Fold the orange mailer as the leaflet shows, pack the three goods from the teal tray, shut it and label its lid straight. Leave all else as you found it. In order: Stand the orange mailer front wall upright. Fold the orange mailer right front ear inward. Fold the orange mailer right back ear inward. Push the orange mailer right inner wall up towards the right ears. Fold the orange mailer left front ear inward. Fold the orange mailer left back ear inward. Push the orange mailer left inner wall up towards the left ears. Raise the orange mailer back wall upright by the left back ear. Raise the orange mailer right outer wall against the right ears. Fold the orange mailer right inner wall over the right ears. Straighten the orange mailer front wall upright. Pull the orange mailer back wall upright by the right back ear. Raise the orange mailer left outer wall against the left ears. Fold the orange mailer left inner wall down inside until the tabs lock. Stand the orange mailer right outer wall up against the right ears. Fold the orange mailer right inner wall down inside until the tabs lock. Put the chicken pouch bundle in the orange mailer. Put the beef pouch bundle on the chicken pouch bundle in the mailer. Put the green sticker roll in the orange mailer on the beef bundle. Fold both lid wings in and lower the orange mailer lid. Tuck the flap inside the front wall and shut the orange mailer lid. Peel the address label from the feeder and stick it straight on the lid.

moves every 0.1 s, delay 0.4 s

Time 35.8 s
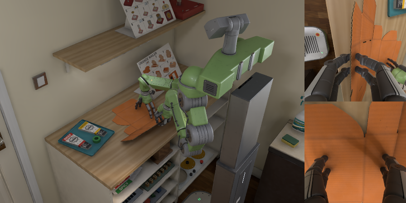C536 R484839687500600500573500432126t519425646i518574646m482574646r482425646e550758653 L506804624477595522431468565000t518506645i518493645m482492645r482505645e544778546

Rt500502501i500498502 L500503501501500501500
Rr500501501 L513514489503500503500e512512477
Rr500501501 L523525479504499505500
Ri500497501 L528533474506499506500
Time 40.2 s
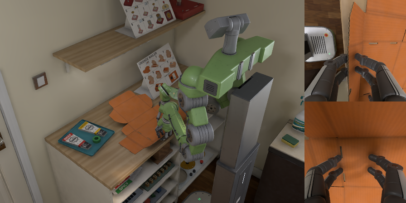C536 R519838661504600505434506425065t518459647i518540646m482540646r482459646e588781630 L511832617488599510426484566000t518505645i518491646m482491646r482506645e546784540

Ri500502501e500502499 L487503513488500487500e474477540
Re500503499 L489505511492500492500e480482529
Re500503500 L491506509494500494500e485487521
Re500503500 L494506506496500496500e489493515
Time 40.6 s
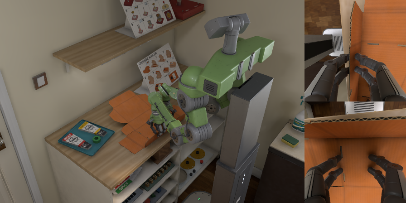C536 R519838661504600505434506426065t518459647i518540646m482540647r482459646e588781630 L506830620513599489426517566000t518505645i518492646m482492646r482505645e537779559

Ri500503501m500504500e500503500 L499504501499500499500i500533478m500534477e498497503
Re500503500 L503502497502500503500e506502492
L507500494504500505500
R502497499m500505501 L509500492503500504500
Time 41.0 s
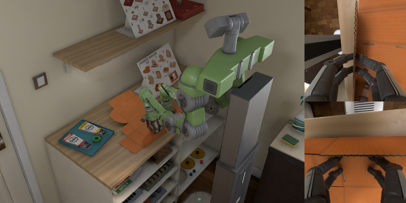C536 R519838661504600504434506426065t518459647i518540646m482540647r482459646e588781630 L502831624526594477430534563000t519505645i518493645m482493645r482505645e527770574

R502475499i500503501 L508501493500500500500i500532479m500533478
R505452497501503500500i500501500m500501500 L506502495497500497500
R519446490500514501500i500499499m500498499 L505502496495499496500
R532455484499524501500i500498499m500497499 L504502496496499496500
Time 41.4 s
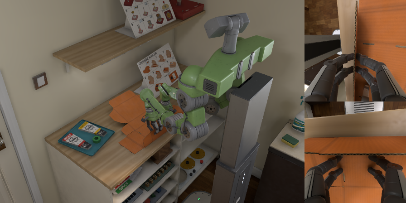C536 R519837661504600504434506425067t518459647i518542647m482542647r482459646e588782630 L504830623522596481429529564000t519506645i518493645m482493645r482506645e530771569

R534473486499530501500
R529488493499532502500m500499500 L503502498499500499500
R524499503499533502500
R522502510498532501500 Li500534478m500535477
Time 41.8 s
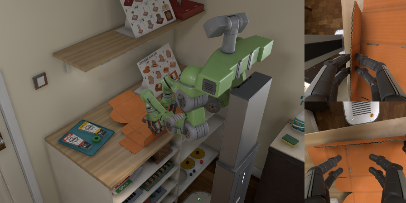C536 R526819658503600504422505438066t518459647i518542647m482542646r482459646e593777628 L505830622526594477430535562000t518505645i518492645m482492645r482505645e529769570

R521502511498532501500 L500502499
R519501507499528502500
R512500503500517501500
R505500500
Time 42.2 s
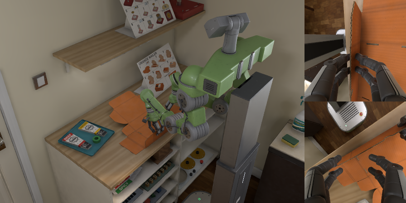C536 R536816658501600501402501480066t518459647i518541646m482541646r482459646e601778625 L506830621527594477430535562000t518505645i518492645m482492645r482505645e529769570

hold
hold
hold
hold
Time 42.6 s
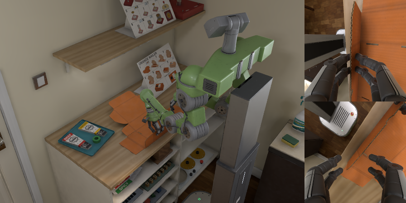C536 R541816660500600500400500507066t518459647i518541646m482541646r482459646e604780624 L506830621527593477430536562000t518505645i518492646m482492645r482505645e529769570

hold
R499500499
hold
R500499499
hold
R501500499
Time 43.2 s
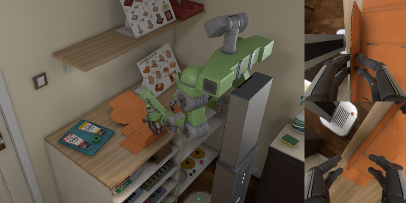C536 R541817660500600500400500506066t518459647i518541646m482541646r482459646e604780624 L506830622527593477430536562000t518505645i518492646m482492645r482505645e529769570

R500508499500499500500 L500503498
R500518499500497500500e503507498 L500505498
R500525499500495500500e504509497 Le500502500
R499527499500494500500 L501505498
R498523499500489500500
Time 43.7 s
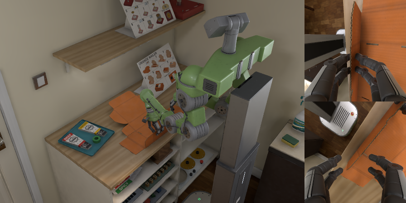C536 R541817660500600500400500506066t518459647i518541646m482541646r482459646e604780624 L506830622527593477430536562000t518505645i518492646m482492645r482505645e529769570

R498517499500482500500
R496510500500476501500
R494504503500473502500
R491501504500472503500
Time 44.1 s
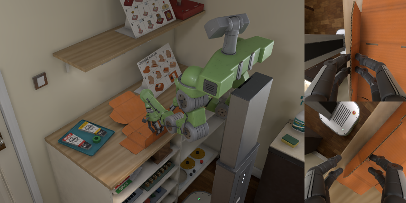C536 R541828660500600499400500495066t518459647i518541646m482541646r482459646e605785623 L505830622527594477430535562000t518505645i518492645m482492645r482505645e529769571

R490500503499472503500
R488500502499472502500
R486499502499473502500
R484499501498477503500
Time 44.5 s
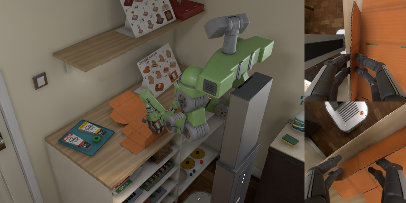C536 R538831661498600499409498459066t518459647i518541646m482541646r482459646e604785624 L505830622527593477430535562000t518505645i518492645m482492645r482505645e529769571

R482498499496481504500
R479499498495487505500i500502500r500503500
R475500497496494505500i500502501 Li500535476r500471482
R476500497496500504500i500501500
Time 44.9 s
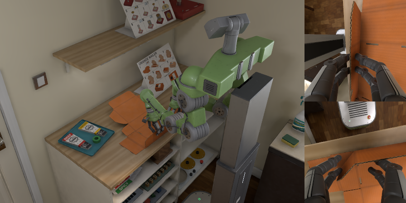C536 R534831662497600496427495431064t518459647i518539646m482541646r482458646e601784626 L506830622527594477430535562000t518505645i518492646m482492645r482505645e529769571

R480499496496502504500r500505501
R486498494496502504500
R490498492496502503500r500505500
R492498491496503503500
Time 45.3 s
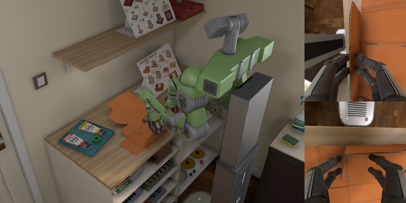C536 R523831660491599488439485422066t518459647i518542647m482541646r482456646e594784630 L505830622527594477430535562000t519504645i518491646m482492645r482505645e529769570

R493498491497503503500t500505500r500499500
R497483494498501503500t500506500
R502463501
R503467516500496501500t500505499
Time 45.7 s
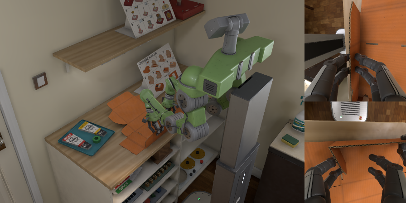C536 R518830658487598483437479426070t518456647i518541646m482541646r482462647e592784631 L505830622527594478430535562000t519504645i518491646m482492645r482505645e529769570

R499489533502490502500
R495508545503486503500t500499500
R493513551504484503500t500497500
R493513552504484504500
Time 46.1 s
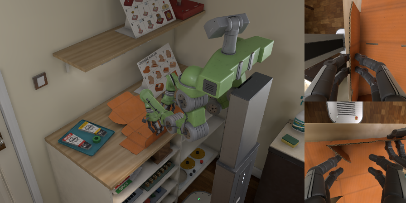C536 R518820659484597482438475425064t518461647i518541646m482541646r482460647e591781632 L505830622527594478430535562000t519504645i518491646m482492645r482506645e529769570

R493513552504484504500
R494513551505484504500
R493513551505484504500
R490519541503488504500
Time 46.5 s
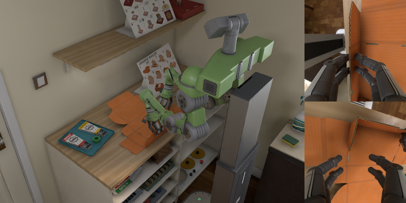C536 R515824679483597482457476413066t518460646i518541646m482541646r482460647e583779642 L505830622527594478430535562000t519504645i518491646m482492645r482505645e529769570

R486528526502493503500 Li500536475m500535476
R485525508502497502500
R486512494503500501500
R489503485506502499500
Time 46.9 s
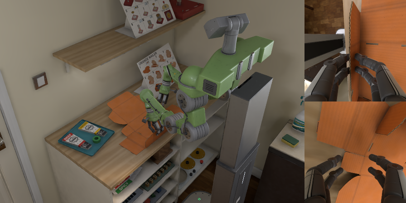C536 R511830699482597482478478405066t518459646i518541646m482541646r482460647e576774655 L505830622527594478430535562000t519504645i518491646m482492645r482505645e529769570

R491503480510504498500
R495500480515506496500t500500501
R498497482520509494500
R499494483523512493500
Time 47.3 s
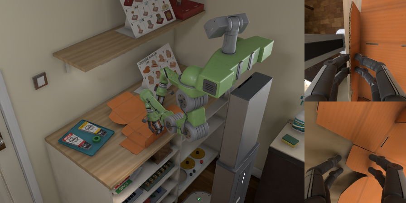C536 R506836700481597484481480404066t518459646i518541646m482541646r482460647e573774657 L505830622527594477430535562000t519504645i518491646m482492645r482505645e529769570

R499494483523515492500t500508500
R498491483515516495500t500510500 Lr500472483
R498488482505515499500t500511500r500500499
R498487480498514504500t500511499r500501499
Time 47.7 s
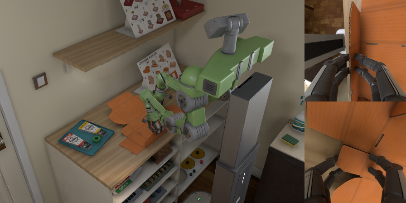C536 R504835694488598514469509406073t518452647i518541646m482541646r482459647e576780643 L505830622527594477430535562000t519504645i518491646m482492645r482505645e529769570

R498488479496513507500t500508499
R496490479493512508500
R493491482491511508500t500502500
R490492485491508507500
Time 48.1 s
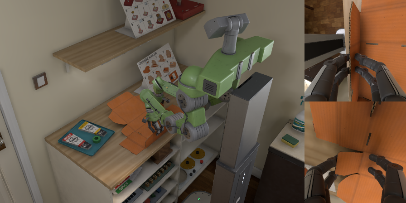C536 R504831687495596527450521416065t518460647i518541646m482541646r482459646e576780637 L505830622527594478430535562000t519504645i518491646m482492645r482505645e529769570

R490493487491505507500t500499500
R491494488491502507500t500498500
R492495489492499507500
R492497490494498506500t500499500
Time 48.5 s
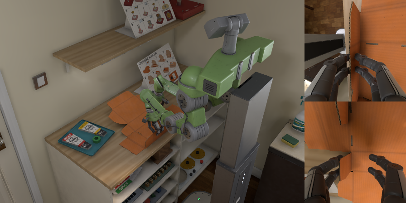C536 R501827679488598518436506423062t518463646i518541646m482541646r482459646e577781636 L505830622527594478430535562000t519504645i518491646m482492645r482505645e529769570

R493498491494498506500t500499500
R499486495496499504500
R508469500
R520469508498500499500 L502501497500501502500
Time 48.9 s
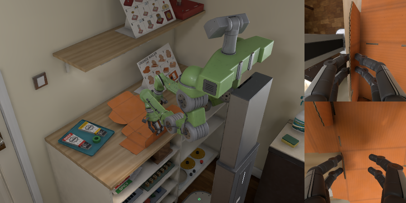C536 R497825674479598507436491424065t518460646i518541646m482541646r482459646e578781637 L505830622527594478430535562000t519504645i518491646m482492645r482506645e529769570

R533486516495500498500 L502496497502501504500e507499492
R545500524494500497500e510497504 L503493497504501505500e509497488
R555505530494500497500 L502490498505501506500
R560508530495500497500t500499500 L503491498505501506500
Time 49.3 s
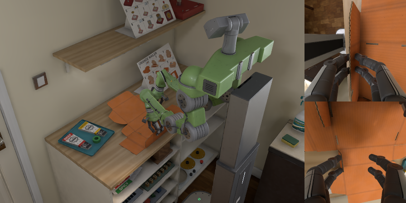C536 R500816674476597502437486424066t518460646i518541646m482541646r482459646e579780638 L505830621526594478429535562000t519504645i518492646m482492645r482506645e529769570

R560508527495500496500 L502491499505500506500
R554514518491500494500 L502492499505500506500
R547520509485500492500 L501491498505500506500
R545524506481500490500 L500491499505500506500
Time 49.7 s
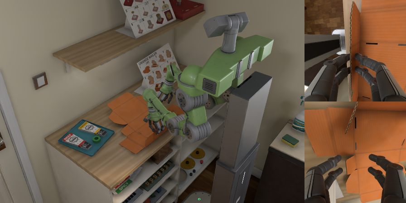C536 R521817686479598494437481425066t518459646i518541646m482541646r482459646e588780640 L506827621518597484428524565000t519505645i518492646m482493645r482506645e533769564

R546525508480500489500 L500492499505500506500
R534518506485500492500 L501495499503500504500
R516507502493500496500
hold
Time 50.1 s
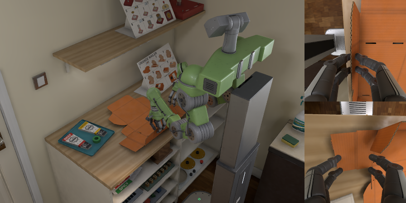C536 R542824691488596475434474429067t518459646i518541646m482541646r482459646e592777644 L506823621510599492426513566000t519505645i518492645m482493645r482506645e537770559

R500499498 L500499498
hold
hold
hold
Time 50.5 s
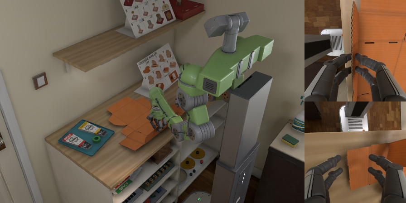C536 R551829693495592462432469433067t518459646i518541646m482541646r482459646e592774650 L506822621506600494425508566000t519505645i518492645m482493645r482506645e538771557

hold
L500501498
hold
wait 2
R499512499501499501500e500503499
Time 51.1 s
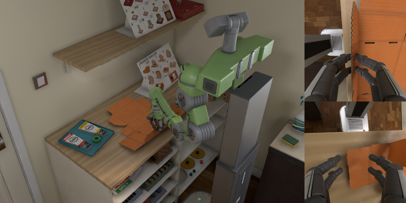C536 R551829693496592462432469433067t518459646i518541646m482541646r482459646e592774650 L506821621506600494425508566000t519505645i518492645m482493645r482506645e538771557

R496523498502499502500e500507497
R493519493e500508495
R490506488e499506493
R489502484r500499501e499504492
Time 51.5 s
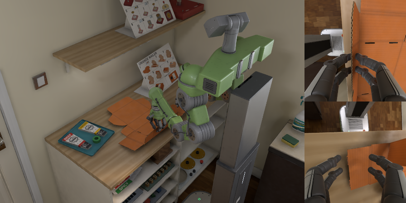C536 R551829693495593462432469433067t518459646i518541646m482541646r482459646e592774650 L506822621506600495425508566000t519505645i518492645m482493645r482506645e538771557

R489501484e499505493 L500501499e499499501
R492499487501499502500e499503497 L502506497503500503500e505505491
R494495490503499505500t500504500r500500501e502500495 L506512495506500506500e511511480
R494487493506500507500t500507500 L508515495507500508500
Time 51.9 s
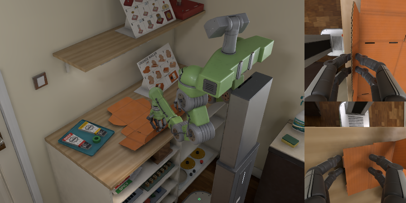C536 R547835690494593464433470432067t518459646i518541646m482541646r482459646e592776647 L506822621506600495425508566000t519505645i518492645m482493645r482506645e538771557

R493481494508501507500t500509500 L508515495508500508500
R491477492509500506500t500509500r500501500 L507514495507500508500
R488474489509500505500t500508500 L506513496506500507500m501533477r501471482
R482471486507500502500t500507500 L503508499503500502500
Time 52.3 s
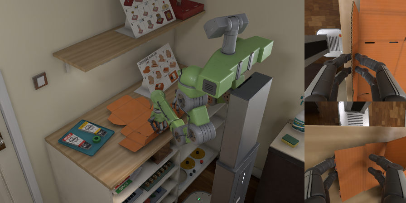C536 R544833687490595469436470430072t518454646i518541646m482541646r482458647e594777642 L507826619499600500425499566000t519505645i518492645m482493645r482506645e542775550

R478469484504500499500e493496498 L500503501498501496500m501532478r501471483
R475470482503500497500 L497502504492501490500
R474473480503500497500 L494502506487501486500
R473477477503500497500 L493502507484500483500m501532478r501469482
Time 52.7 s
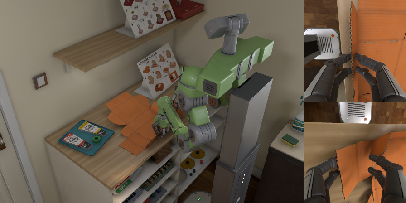C536 R540824684484597480437475426066t518459646i518541646m482541646r482459647e596777637 L509830618489599508426487565000t519505645i518492645m482494645r482507645e545778544

R473481474503500497500t500501500e488487496 L493503506484500482500i501536475r501470483e484490529
R473487473503500497500e493492497 L495503505486501484500e475483540
R475491472503500497500t500500501 L497504504488501487500
R478496474502500498500 L499504502491501491500
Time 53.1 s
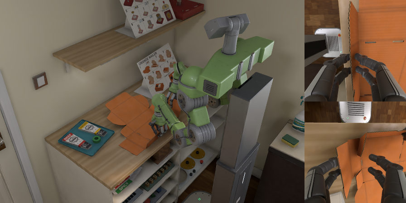C536 R529812675488598486436482425063t518462646i518541646m482541646r482459647e591774636 L507830620507600494425510566000t519504645i518492645m482494645r482507645e539775556

R481500476502500498500t500500501 L501503499495501495500
R485502480t500500499 L503503499497501498500
R487504483t500500499
R488509486
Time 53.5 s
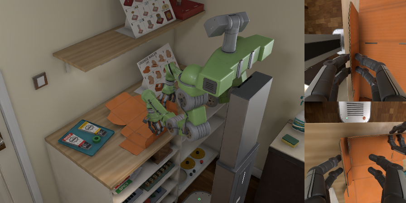C536 R518808664493599491436488424065t519460647i518541646m482541646r482459647e586771634 L505830621525594479429533562000t519504645i518491646m482494645r482507645e530768569

R489512487
R492515490
R495515493t500504500
R497511496
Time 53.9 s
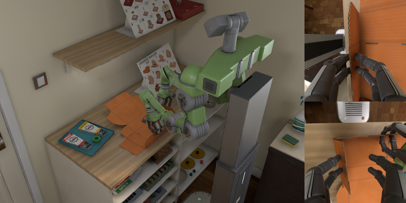C536 R512810657494600492435490424068t519457647i518541646m482541646r482458647e583772633 L505830621527594478429534562000t519504645i518492646m482493645r482507645e529768570

R501504499499500501500r500502500
R508488507
R515472515t499501500r500503500
R518466519t499500500
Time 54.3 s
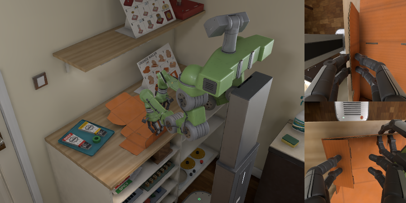C536 R509815653494600493435490424065t519460647i518541646m482541646r482457646e582775632 L505830621527594478429534562000t519504645i518492646m482494645r482507645e529768570

R518467519r500501500
R516472516t500499500r500499500
R512477513 L502503498
R507487508
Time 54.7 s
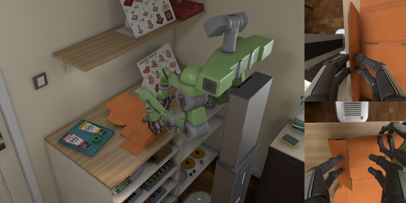C536 R513808657493599492436489424065t518461647i518541646m482541646r482459646e583773633 L505830621527594478429535562000t519504645i518491646m482493645r482507645e529768570

R503494503t501499500
hold
R501499499
R501501499500498500500t500503500i500497500m500497500r500503500
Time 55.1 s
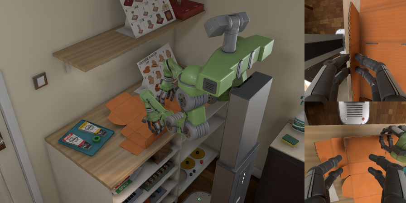C536 R518797664493599492436489424065t518460647i518541646m482541646r482459646e585764634 L505830621527594478429535562000t519504645i518492646m482493645r482507645e529768570

R503506496500487500500t500509500i500492500m500492500r500508500e503497498
R505512492500476500500t500512500i500488500m500488500r500512500 Lt499478486m501533479r501470483
R506516489499469500500t500512500i500488500m500488500r500512500 Lm501532479r501470483
R507517489499468500500t500505500i500489500m500490500r500511500 Li501537474m501533478r501470482
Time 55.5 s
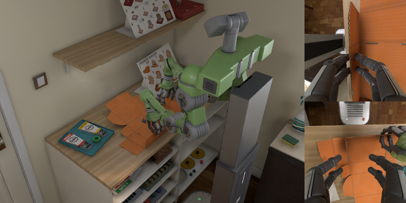C536 R519797664493599491436489424065t519460647i518541646m482541646r482459646e585764634 L505830621527594478429535562000t519504645i518492646m482493645r482507645e529768570

R506516489499468500500t500505500i500495500m500495500r500505500
R506516489499469500500t500501500i500499500m500499500r500501500
R506516489499468500500t500506498i500494498m500494498r500506498
R506516489499468500500t500501500i500498500m500498500r500502500
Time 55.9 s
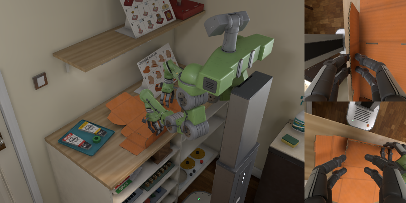C536 R521803660497599489471488405039t519473647i518528647m482528647r482472647e588763633 L505830621527594478429535562000t518504645i518492646m482493645r482507645e529768570

R506516489499469500500t500503499i500495499m500495499r500505499
R506516489499469500500t500506499i500492498m500491498r500509498
R506516489499468500500t500499501i500501501m500501501r500499501
R506515489499468500500t500497501
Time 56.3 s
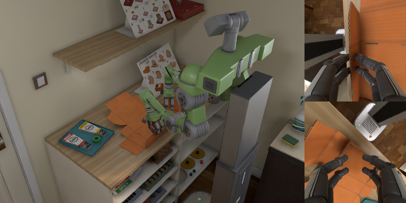C536 R523810656503599487517487402030t519477646i518523646m482523646r482477646e589763631 L505830621527594478429535562000t518504645i518492646m482493645r482507645e529768570

R506516489499469500500
R506515490499471500500
R504509493499481500500
Rr500499500
